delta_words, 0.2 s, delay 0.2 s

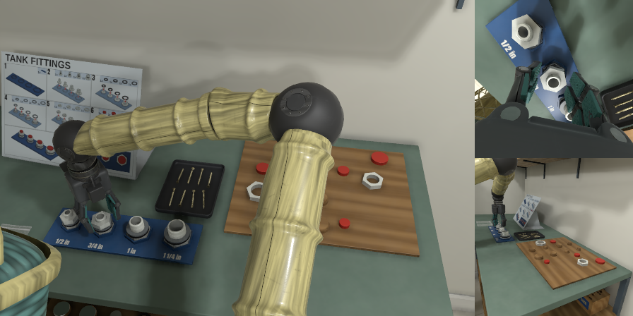R -335 810 693, 0 100 0, 81 0 59, 55. Base. Camera 869, -1 67 74, 100 1 0

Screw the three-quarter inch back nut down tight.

R down 1 near 1 ccw 49 B500500500
